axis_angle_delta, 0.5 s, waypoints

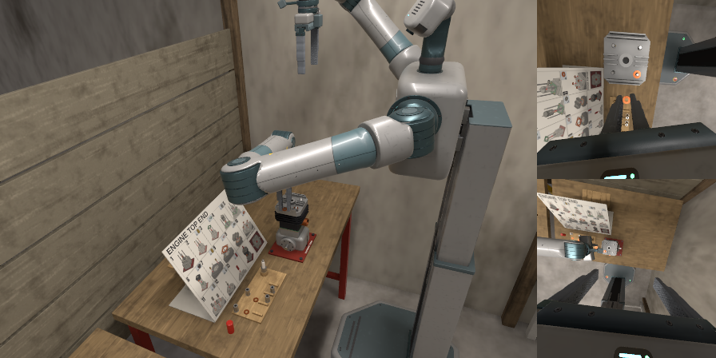R 438 -60 705, 0 0 -100, 0 -100 0, 128. L 458 156 251, 0 0 -100, -98 -21 0, 17. Base. Camera 50 1110 977, 38 -78 -50, -91 -40 -6

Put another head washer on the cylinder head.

right position: 0.0 -0.1 0.0; rotation: 1.00 -0.08 -0.02 0.1
left position: -2.1 -11.3 -0.1; rotation: -0.01 -0.01 -1.00 11.8; gripper: 0.0
